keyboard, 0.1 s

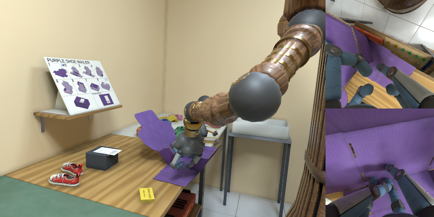R 167 442 1292, -25 97 -5, -95 -25 -17, 0, tips 0 29 160, 31 5 189, -1 37 190, -26 3 189. L 119 419 1019, -3 94 35, 68 27 -68, 15, tips 0 0 178, 34 0 132, 0 -34 132, -34 0 132. Base. Camera 471, 1 16 99, 100 -3 0

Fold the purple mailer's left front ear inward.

L> d3 f2 s19 k3 q2 j3
